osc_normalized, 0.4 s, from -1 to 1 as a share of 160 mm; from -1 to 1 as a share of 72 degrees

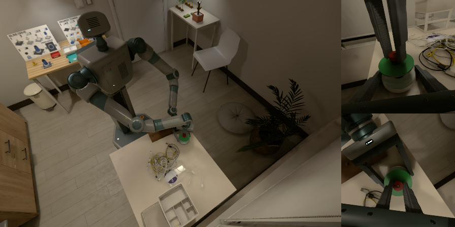R 648 104 82, 0 0 -100, 89 46 0, 29. L 645 105 20, 81 -39 -44, -43 -90 0, 99. Base. Camera 956 -408 1290, -37 42 -83, 77 64 -2

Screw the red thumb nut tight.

[-0.003, -0.001, -0.001, -0.001, 0.000, -0.417, 1.00, 0.000, 0.000, 0.000, 0.000, 0.000, 0.000, -0.38, 0.000, 0.000, 0.000]
